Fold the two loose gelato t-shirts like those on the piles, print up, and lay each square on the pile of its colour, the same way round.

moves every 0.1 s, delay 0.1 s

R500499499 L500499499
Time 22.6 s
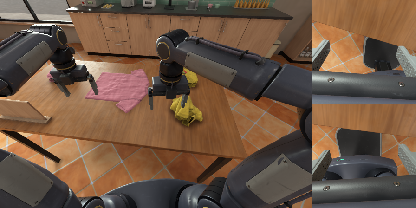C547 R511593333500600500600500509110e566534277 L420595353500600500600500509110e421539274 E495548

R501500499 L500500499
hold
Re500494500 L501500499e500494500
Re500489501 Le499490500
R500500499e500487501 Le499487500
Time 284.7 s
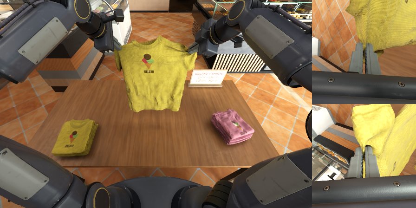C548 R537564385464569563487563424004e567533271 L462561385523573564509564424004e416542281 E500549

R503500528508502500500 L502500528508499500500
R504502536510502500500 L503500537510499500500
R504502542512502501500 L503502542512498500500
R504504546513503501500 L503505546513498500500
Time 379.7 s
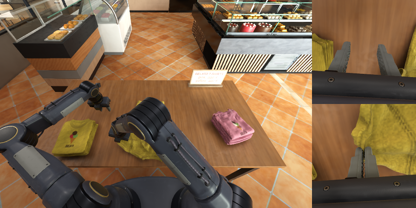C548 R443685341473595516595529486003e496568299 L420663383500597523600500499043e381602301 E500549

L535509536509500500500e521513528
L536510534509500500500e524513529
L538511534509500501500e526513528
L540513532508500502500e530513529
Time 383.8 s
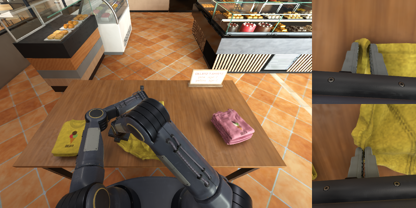C548 R443685341473595516595529486003e495568297 L470695426484583554598519500017e431625336 E500549

L504499499500500504500
L505499499500500503497
L505498499500500502500
L505498499500500502495
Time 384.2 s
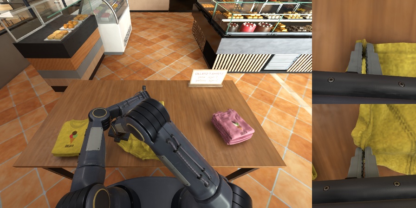C548 R443685341473595516595529486003e495568297 L471695426480582554597523499006e434624336 E500549

L504498499
L504499499
L503499499e503496500
L503499499e505493501
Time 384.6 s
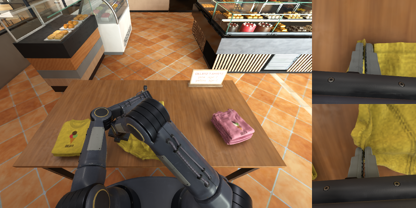C548 R443685341473595516595529486003e495568297 L472694426479582554597525500003e436624337 E500549

Le504496501
hold
hold
hold
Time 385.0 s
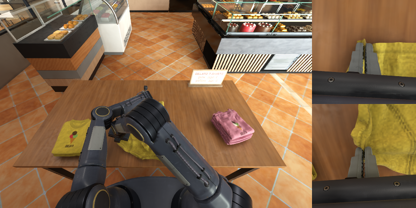C548 R443685341473595516595529486003e495568298 L473694426479582554597525500003e437623337 E500549

hold
R503497499
R506495499 L500498499
R510493499501499501500 L500497499
R513491498 L500497499
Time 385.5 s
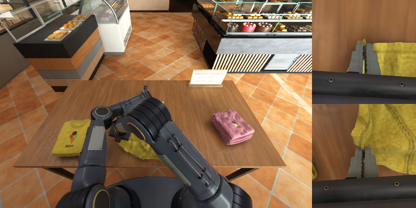C548 R444684341473595516595529486003e496567298 L473694426479582554597525500003e437623337 E500549

R515488498501499501500 L501496499500500499500
R518487498501499501500 L501496499
R520485498502499502500 L500496499
R522482498502499502500 L501496499
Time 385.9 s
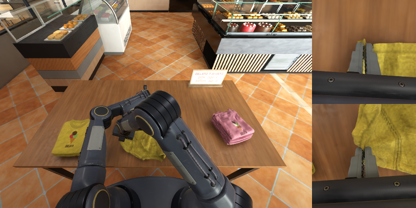C548 R450679341471594518594531488003e501562298 L473693426480582554597524500003e436622337 E500549

R521480498502498502500 L501495499
R520479498502498502500 L501495499
R519479498502498502500 L501496499
R520478498502498502500 L501496499501500501500
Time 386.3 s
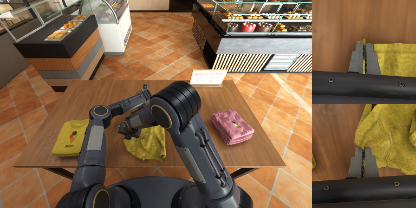C548 R460670340467592520593535492003e514552297 L473691426480582554597524500003e436621337 E500549

R521480498502498502500 L502496499
R523483498502498503500 L502496499
R524491499501497504500 L502497499501501501500
R525500499500496504500 L503497499501501503500
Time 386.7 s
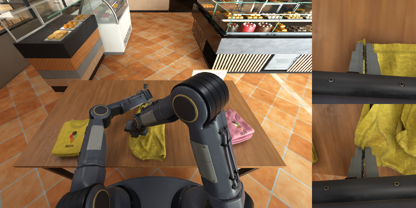C548 R468664340463591521592538495003e522547297 L473690426479581554597525500003e436620337 E500549

R525509500499495504500 L503498500502500504500
R524513500499495504500 L504498499502500504500
R522516500498496504500 L505498499502501505500
R521517500498496504500 L505499499502501506500
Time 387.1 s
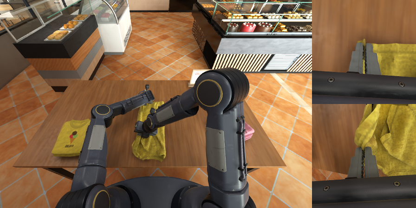C548 R477667340457589518590544500003e537549305 L474690426476579556596530500003e438620337 E500549

R521519500497496504500 L504500499502500506500
R520518501497496504500 L505501499502500506500
R520519500497496504500 L504501499502501506500
R519518499498496504500 L504502499502501506500
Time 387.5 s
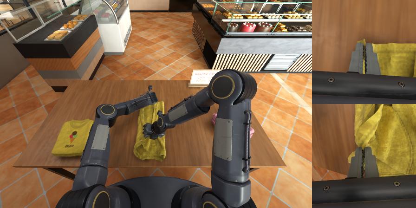C548 R486675340451587511587549503003e552557316 L476690426469575559593538500003e442620338 E500549

R520518499498496504500 L504501499502501506500
R520518500498497503500 L505502498502501506500
R519517500498497503500 L505502498502501505500
R516515500499497503500 L504502499502501504500
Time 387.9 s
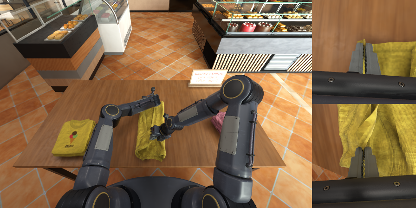C548 R494683341447584506585553506003e566568322 L478691426465571561589545500003e447621338 E500549

R514513500499497503500 L502502499501501504500
R511510499 L502501499501501503500
R508508499499499501500 L502501499501501503500
R506505499
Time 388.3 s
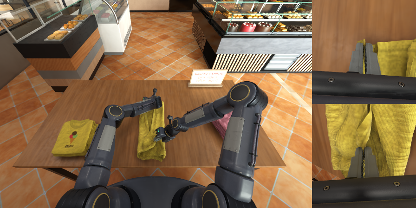C548 R499688341444583503583556508003e576576325 L479692426462568563587549499003e450622338 E500549

hold
R501500499 L500499499
R499500499500499500500
hold
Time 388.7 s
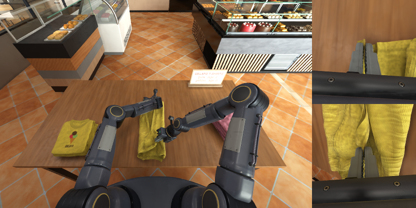C548 R501689341443582503582556508003e578578325 L479693426461567563586551499003e451622338 E500549

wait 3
R499499499 L499499499
R498499499 L498499499
hold
hold
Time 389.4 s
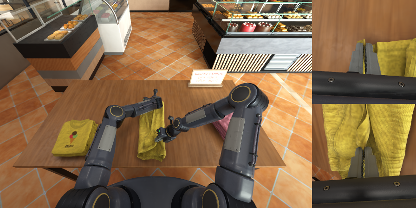C548 R500689341443582502582556509003e578578325 L479693426461567563586550499003e451622338 E500549

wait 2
R499499499500500500510 L499498499501500500510
R498498498 L497498499
R497497498 L496497499
R496497499500500500515 L496497499500500500517e496504500
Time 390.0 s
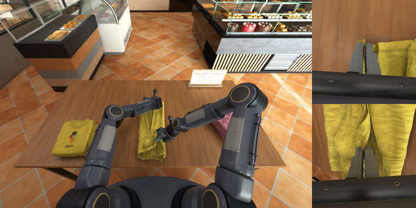C548 R500689341443582502582556509003e578578325 L479692426461567564586550500003e450622338 E500549

R496497499 L496497499e496504500
R497498499 L496498499e498500500
Le500499500
R500499499 L500498498
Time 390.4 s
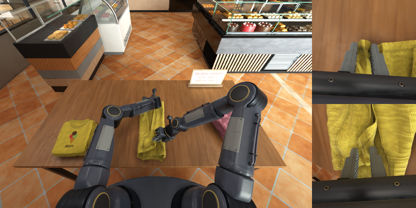C548 R498688340443582502582556508018e576577325 L477692426461567564586550500020e448622338 E500549

R504499499 L504498498
R508499499 L509498498
R514500499 L516497498500500499500
R518499499501500499505 L522495497500500498500
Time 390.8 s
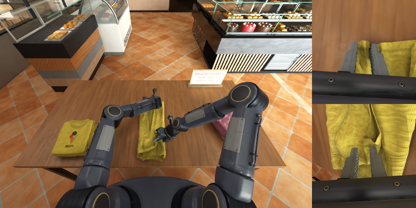C548 R500688340443582502582556509018e578577324 L479691426462567564586550500020e449622338 E500549

R518495499501501496500 L523492496499499496500
R516491500501501493515 L522490493498499494506
R509484500500502491500 L513482491496498491500
R503478501500503490519 L504476489495498488511e479486501
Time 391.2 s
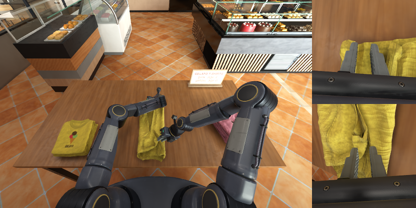C548 R507687340448585503585552508023e579572321 L488689424464570562589546500020e454620338 E500549

R497478502501503489500 L496473488495498487500e470485501
R495482503501503488505e473480490 L492474487494498487504e469485499
R494487503501503488500e454476487 L488476487493498489500e469486497
R495491504502503488505e445477486 L484479486493498490503
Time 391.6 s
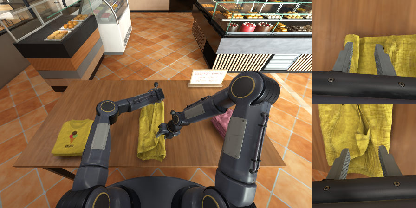C548 R507678341461592505592539505047e567559315 L488679420476579556596529499035e444613338 E500549

R490493503502502489500e446482486 L479482485493499491500
R491496502501502490504e458492490 L477485486493499492503
R490497502501502491500e461495490 L476488487494499492500
R490498501501502492503e465497491 L475491488494499493500
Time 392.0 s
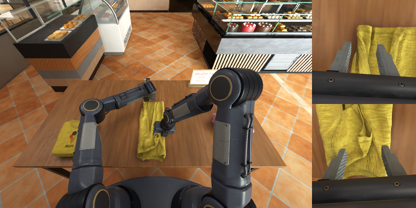C548 R504676343478597509598522502056e542551309 L479671414487588546599515499041e427608335 E500549

R491498501501501493500 L475493489495499494500
R492499501501501494500 L479495491496499495503
R494499500501501495500 L484497493497499497500
R496500499 L489498495498500498500
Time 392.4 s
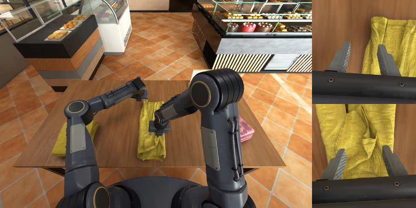C548 R500675344488599510599512501059e531550305 L470668410494592540600506500044e417607331 E500549

R499499500500500499500 L495498497499500499500
hold
hold
L501500499500500500500
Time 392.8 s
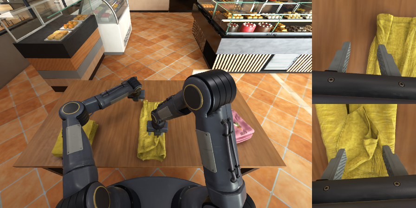C548 R499675344490599510599510500059e530550305 L467668409495592539600505500044e415607331 E500549

hold
L500499499
hold
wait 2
R498506500500500498500
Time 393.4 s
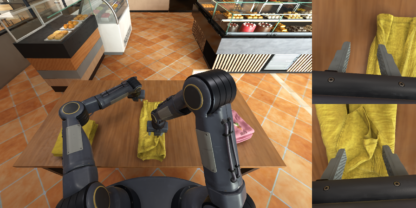C548 R499675344490599510599510500059e531550305 L467668409495592538600505500044e415607331 E500549

R494512501499500496497
R492519501499500494500
R493522501499500494500
R495525500499500495500
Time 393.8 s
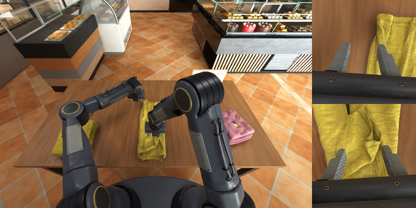C548 R497680345495599509600505500056e524554307 L467668409495592538600505500044e415607331 E500549

R497525500498500497500
R499522500498500499500
R500518500498500500500
R500510499
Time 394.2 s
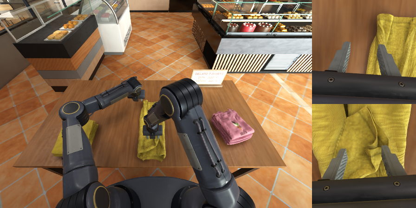C548 R496690345500600506600500500056e517562311 L467668409495592538600505500044e415607331 E500549

hold
hold
hold
R501499496
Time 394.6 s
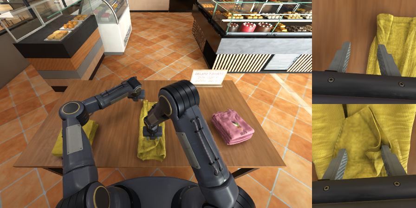C548 R496693345500600505600500500056e516564312 L467668409495592538600505500044e415607331 E500549

R501500492
R500500487
R500499484
R501499481
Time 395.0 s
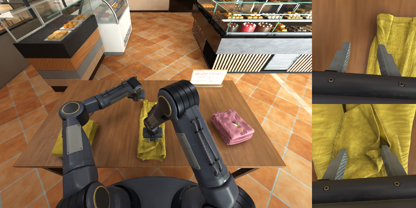C548 R496693343500600505600500500056e515564311 L467668409495592538600505500044e415607331 E500549

R501499481
R500499482
R500499482
R501500482
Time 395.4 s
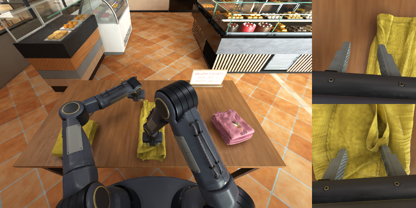C548 R495693335500600505600500500056e513562308 L467668409495592538600505500044e415607331 E500549

R501500482
R501500485
R501499489
hold
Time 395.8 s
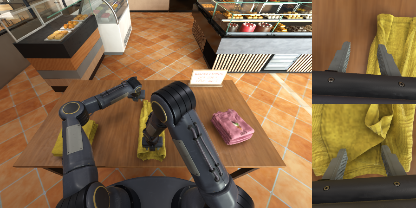C548 R496693328500600505600500500056e511560305 L467668409495592538600505500044e415607331 E500549

hold
hold
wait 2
R500502499498500501500
R500505499496500502500
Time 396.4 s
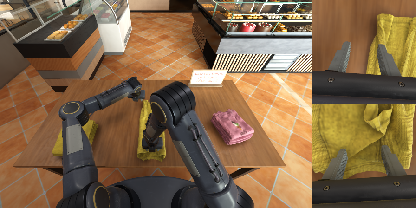C548 R496693327500600505600500500056e511560304 L467668409495592538600505500044e415607331 E500549

R501507499494500502500
R501506498495500502500
R501503494496500501500
R501501489496500500500
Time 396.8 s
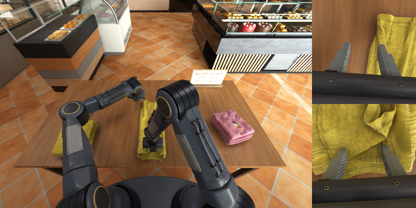C548 R495695327497600498600503500056e515562310 L467668409495592538600505500044e415607331 E500549

R501499484496500500500
R501499481496500500500
R501499479496500500500
R500500479495500500500
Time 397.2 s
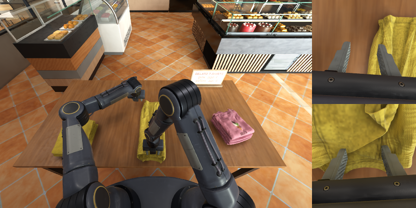C548 R496696322497600493600503500056e516562311 L467668409495592538600505500044e415607331 E500549

R501499478495499500500
R501499479495499500500
R500499482496500500500
R500500486497500500500
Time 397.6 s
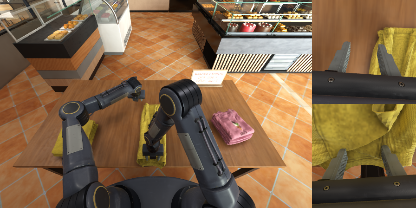C548 R496695313497599486600503501056e517562311 L467668409495592538600505500044e415607331 E500549

R501500492
hold
hold
hold
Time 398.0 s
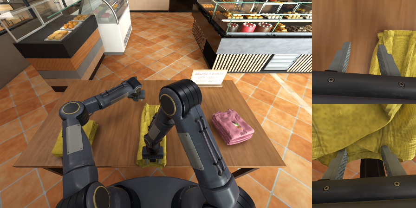C548 R496695310498599483600503501056e517562311 L467668409495592538600505500044e415607331 E500549

R501494499 L501499498
R501488500 L501499496
R502482501501501501500 L501498494499500500500
R503479502501500500500 L501498494
R504476504502498500500 L501498495499502500500
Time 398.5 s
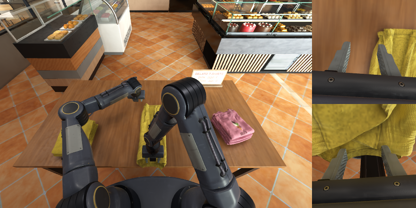C548 R496691310497599484600503500056e519559309 L467668408495592538600505500044e415607331 E500549

R504477507503496500500 L500499495498505500500
R506478511504493501500 L499499497498509500500
R508481516504490500500 L499499499498513499500e494507498
R510482522505488500500 L499499500498515499500
